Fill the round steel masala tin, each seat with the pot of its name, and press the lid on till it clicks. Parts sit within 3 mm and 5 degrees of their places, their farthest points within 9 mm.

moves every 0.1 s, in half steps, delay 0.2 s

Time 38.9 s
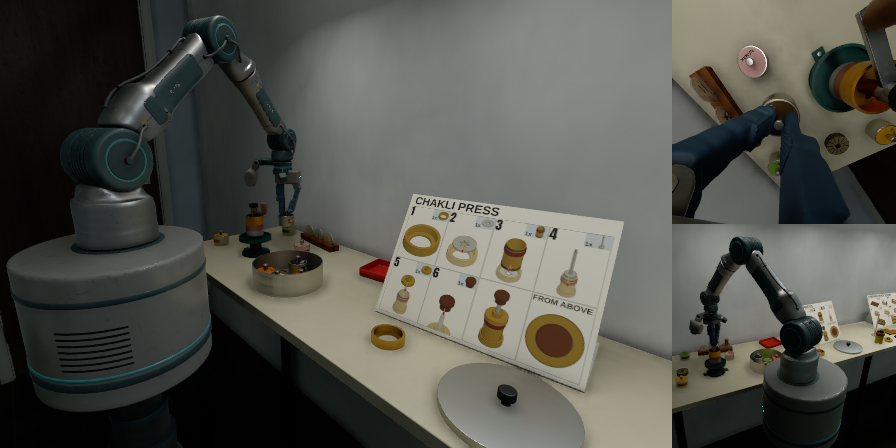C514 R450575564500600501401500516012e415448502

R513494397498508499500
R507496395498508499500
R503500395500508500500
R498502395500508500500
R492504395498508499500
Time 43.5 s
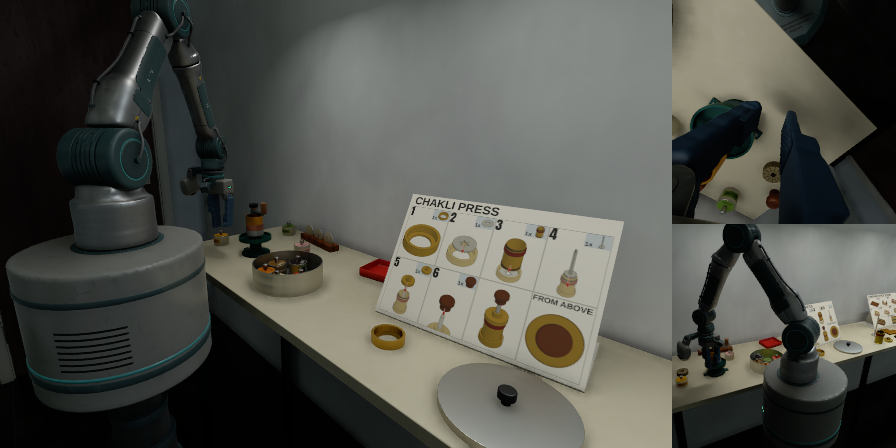C514 R396581547501600499409501541030e389435495

R466510596502504501500
R471516590502504501500
R480522578
R488520556
R494514530504502502500
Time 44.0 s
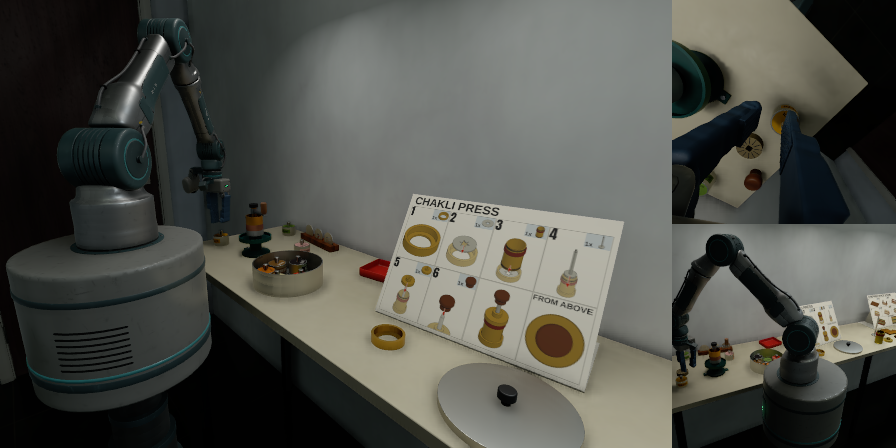C514 R387584573501600499410501544030e384446509

R497506512
hold
hold
hold
R500516500
R500534500
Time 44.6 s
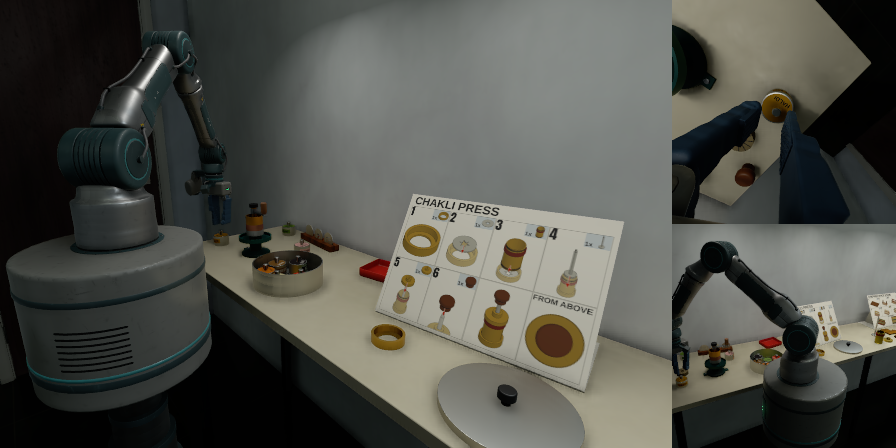C514 R385588579500600500411500545030e383452514

R502542496
R504536495
R505522493
R503508497
hold
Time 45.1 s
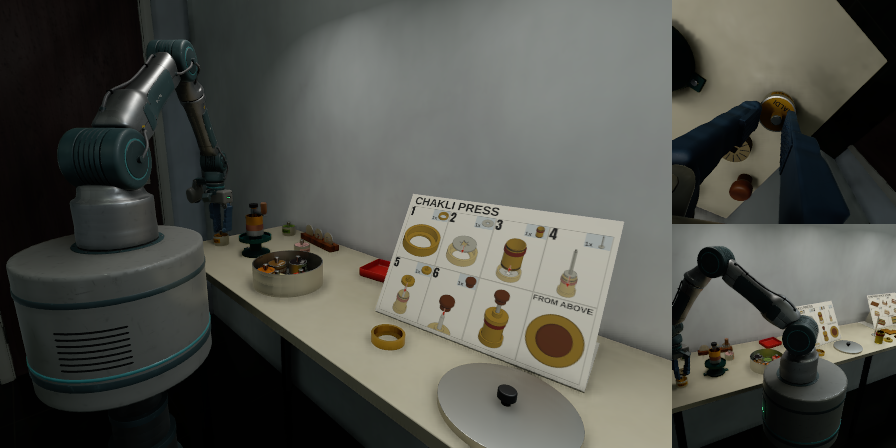C514 R386596579500600500411500545030e384457518

R499500497
R499498497500500500479
hold
hold
hold
